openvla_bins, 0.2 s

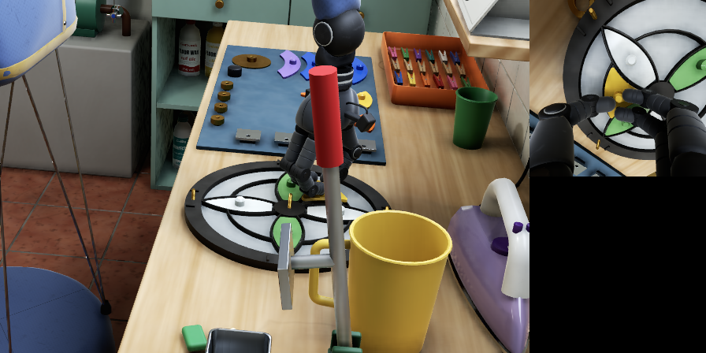R 90 15 1410, -8 88 46, -76 25 -60, 3, tips 0 -15 159, 15 16 160, -15 6 157. Base. Camera 1522, 7 -89 -46

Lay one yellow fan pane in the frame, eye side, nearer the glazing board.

127 131 130 128 128 128 0 128 128 128 128 128 128 128 128 128 128 128 128
